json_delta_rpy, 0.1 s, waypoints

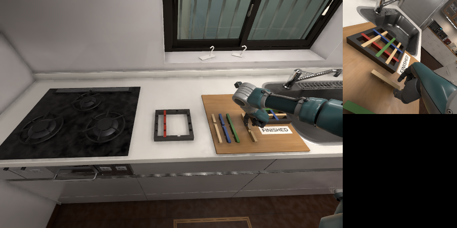R 559 -400 49, -1 0 -100, -1 -100 0, 11, tips 15 29 124, 15 65 126, 7 43 74, -10 40 66, -21 39 60. Base. Head -2 47. Camera 133 -7 597, 68 -2 -74, -3 -100 0

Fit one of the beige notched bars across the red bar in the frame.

{"arm": {"position": {"x": -0.2, "y": -0.7, "z": -15.1}, "rotation": {"roll": -0.1, "pitch": -0.1, "yaw": 0.5}, "grip": 0.12, "thumb": {"thumb_x": 0.0, "thumb_y": -0.7, "thumb_z": 0.0}, "index": {"index_x": -0.4, "index_y": 0.5, "index_z": -0.1}, "middle": {"middle_x": -0.1, "middle_y": 0.1, "middle_z": -0.1}, "ring": {"ring_x": -0.1, "ring_y": 0.9, "ring_z": -0.9}, "little": {"little_x": 0.0, "little_y": 0.2, "little_z": -0.6}}, "base": {"forward": -0.1, "left": 0.5, "turn_left": 0.0}, "head": {"pan": 0.2, "tilt": 0.0}}
